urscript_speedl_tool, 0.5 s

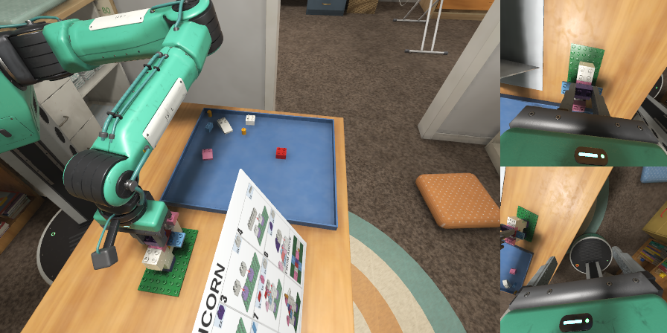R -506 296 137, 0 100 0, -87 0 -49, 110. L -215 490 222, 0 100 1, -99 0 15, 31. Base. Camera 1398, -2 77 64, 100 3 0

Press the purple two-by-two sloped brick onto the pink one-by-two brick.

speedl(in_tool([0.000, 0.000, 0.000, 0.00, 0.00, 0.00]), a=5) # right
rq_move(0) # right
speedl(in_tool([0.006, -0.001, 0.015, 0.00, 0.00, 0.00]), a=5) # left
rq_move(255) # left
set_base([0.000, 0.000, 0.000])
